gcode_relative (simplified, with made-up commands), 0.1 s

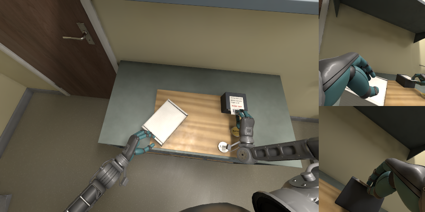R 286 -513 90, 75 -37 -54, 48 -25 84, 0, tips 15 42 123, 24 56 125, 6 58 125, -10 41 59. L 305 -18 165, -4 -87 -50, -84 30 -45, 25, tips 15 -27 124, 21 -66 126, 4 -67 126, -12 -68 122. Base. Camera 213 -20 816, 34 -13 -93, -36 -93 0

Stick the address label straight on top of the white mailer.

T1 G91 G1 X-1.1 Y0.1 Z4.0
T1 M100 (thumb) -0.1 1.0 -1.0
T1 M100 (middle) -0.1 -0.3 -1.0
T1 M100 (ring) 0.0 0.2 -1.0
T2 G91 G1 X0.0 Y0.0 Z0.0 A0.0 B0.0 C0.0 S25.0
